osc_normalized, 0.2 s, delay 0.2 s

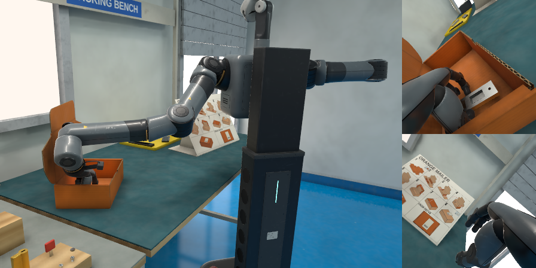R 398 -268 1062, 29 30 -91, 65 64 42, 52, tips 17 12 124, 27 81 124, 6 81 125, -13 40 67. L -106 676 825, 0 0 -100, -98 21 0, 15, tips 17 -24 108, 26 -67 110, 6 -45 63, -14 -42 57. Base. Camera -1120 600 1299, 93 -28 -24, -28 -96 4

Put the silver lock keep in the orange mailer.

[0.000, 0.000, 0.000, 0.000, 0.000, 0.000, -0.09, 0.000, 0.000, 0.000, 0.000, 0.000, 0.000, 0.000, 0.000, 0.000, 0.000, 0.000, 0.000, 0.000, 0.000, 0.000, 0.000, 0.000, 0.000, 0.50, 0.000, 0.009, 0.000, 0.003, -0.016, -0.001, 0.000, -0.002, 0.028, 0.000, 0.011, 0.031, 0.000, 0.000, 0.000]
